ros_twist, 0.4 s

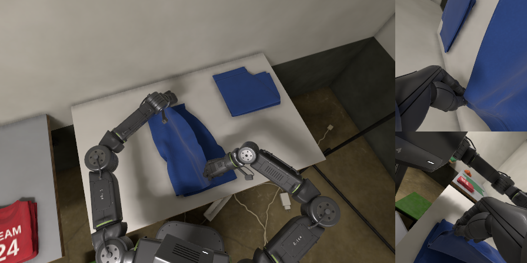R 381 -49 152, -17 21 -96, -40 88 26, 0, tips 11 38 105, 18 42 105, 3 43 106, -11 38 102, -24 40 92. L 706 204 107, 21 40 -89, -72 68 14, 0, tips 10 -37 104, 18 -42 105, 3 -39 106, -11 -38 102, -24 -40 92. Base. Camera 173 -25 1080, 39 6 -92, 17 -99 1

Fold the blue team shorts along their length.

right_twist: {linear: {x: 0.037, y: -0.069, z: -0.074}, angular: {x: 0.09, y: 0.05, z: 0.03}}
right_gripper: {position: 0.000}
right_thumb: {thumb_x: 0.000, thumb_y: 0.000, thumb_z: 0.000}
right_index: {index_x: 0.000, index_y: 0.000, index_z: 0.000}
right_middle: {middle_x: 0.000, middle_y: 0.000, middle_z: 0.000}
right_ring: {ring_x: 0.000, ring_y: 0.000, ring_z: 0.000}
right_little: {little_x: 0.000, little_y: 0.000, little_z: 0.000}
left_twist: {linear: {x: 0.023, y: -0.045, z: -0.048}, angular: {x: 0.05, y: 0.04, z: 0.07}}
left_gripper: {position: 0.000}
left_thumb: {thumb_x: 0.000, thumb_y: 0.000, thumb_z: 0.000}
left_index: {index_x: 0.000, index_y: 0.000, index_z: 0.000}
left_middle: {middle_x: 0.000, middle_y: 0.000, middle_z: 0.000}
left_ring: {ring_x: 0.000, ring_y: 0.000, ring_z: 0.000}
left_little: {little_x: 0.000, little_y: 0.000, little_z: 0.000}
cmd_vel: {linear: {x: 0.000, y: 0.000}, angular: {z: 0.000}}
